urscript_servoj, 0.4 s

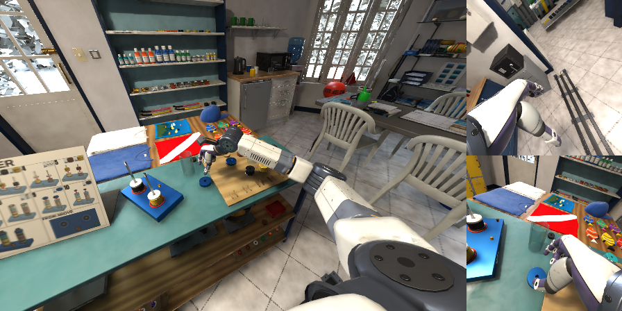R joints 57 43 -52 95 57 -63 50, 648 -167 102, 1 39 -92, 100 0 1, 37, tips 15 11 124, 15 83 125, 6 44 74, -10 40 66, -22 39 59. L joints 83 134 -59 104 67 -99 61, 100 731 304, 0 0 -100, 12 -99 0, 96, tips 15 12 123, 21 -106 124, 4 -106 125, -13 -107 122, -28 -104 102. Torso joints 628. Base. Head -28 37. Camera 127 -41 554, 71 -38 -60, -47 -88 0
servoj([1.0030, 0.7567, -0.9122, 1.6595, 0.9916, -1.0988, 0.8665]) # right
rq_move(157) # right
set_thumb([0.015, 0.011, 0.124]) # right
set_index([0.015, 0.083, 0.125]) # right
set_middle([0.006, 0.044, 0.074]) # right
set_ring([-0.010, 0.040, 0.066]) # right
set_little([-0.022, 0.039, 0.059]) # right
servoj([1.4561, 2.3459, -1.0292, 1.8217, 1.1649, -1.7202, 1.0565]) # left
rq_move(0) # left
set_thumb([0.015, 0.012, 0.123]) # left
set_index([0.021, -0.106, 0.124]) # left
set_middle([0.004, -0.106, 0.125]) # left
set_ring([-0.013, -0.107, 0.122]) # left
set_little([-0.028, -0.104, 0.102]) # left
set_torso([0.628])
set_base([0.000, 0.000, 0.0000])
set_head([-0.4913, 0.6422])

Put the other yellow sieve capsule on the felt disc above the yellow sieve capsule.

servoj([0.8791, 0.9949, -0.8104, 1.6946, 1.1843, -0.9968, 0.7146]) # right
rq_move(156) # right
set_thumb([0.015, 0.011, 0.125]) # right
set_index([0.015, 0.083, 0.126]) # right
set_little([-0.021, 0.039, 0.059]) # right
set_base([0.000, 0.000, -0.0001])
